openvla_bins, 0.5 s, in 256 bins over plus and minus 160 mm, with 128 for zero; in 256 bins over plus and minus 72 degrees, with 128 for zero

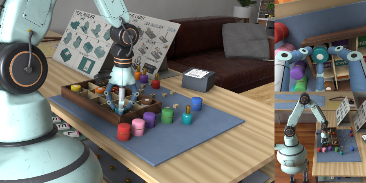R -55 54 1123, -6 93 36, -5 -36 93, 41, tips 0 -28 146, 24 14 146, -25 14 146. Base. Camera 518, 6 -93 -36

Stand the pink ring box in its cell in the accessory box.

127 125 127 128 128 128 79 128 127 128 129 128 128 127 129 128 128 128 128
